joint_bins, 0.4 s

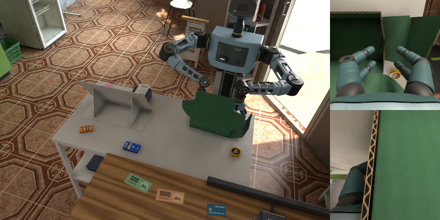R joints 92 35 -120 122 29 -72 16, 488 -100 886, 68 0 -73, -2 100 -2, 4, tips 19 -11 129, 19 10 128, -19 9 129, -19 -12 129. L joints 83 39 -82 101 84 -96 -28, 470 145 961, 0 5 -100, -1 100 5, 44, tips 19 31 131, 19 -29 130, -19 -29 130, -19 30 131. Torso joints 700. Base. Camera 1629 185 2022, -67 -28 -68, -41 91 2

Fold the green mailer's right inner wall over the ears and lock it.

127 127 128 127 127 129 128 0 128 128 128 128 128 128 128 128 128 128 128 128 116 187 155 121 171 154 64 103 128 128 128 128 127 128 128 128 128 128 128 128 129 128 128 128
